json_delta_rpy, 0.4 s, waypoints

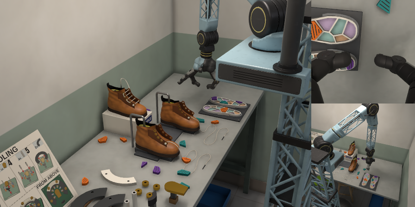R 473 -280 137, 7 -3 -100, 99 14 7, 36, tips 0 -31 158, 30 124 157, 0 29 160, -30 124 157. Camera -322 1329 945, 51 -74 -45, -83 -55 -3

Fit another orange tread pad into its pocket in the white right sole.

{"arm": {"position": {"x": -8.1, "y": 117.0, "z": 36.0}, "rotation": {"roll": 0.8, "pitch": 0.5, "yaw": -23.7}, "thumb": {"thumb_x": 0.0, "thumb_y": 0.2, "thumb_z": 0.1}, "index": {"index_x": 0.0, "index_y": -0.3, "index_z": 0.2}, "middle": {"middle_x": 0.0, "middle_y": 0.5, "middle_z": 0.4}, "ring": {"ring_x": 0.0, "ring_y": -0.3, "ring_z": 0.2}}}
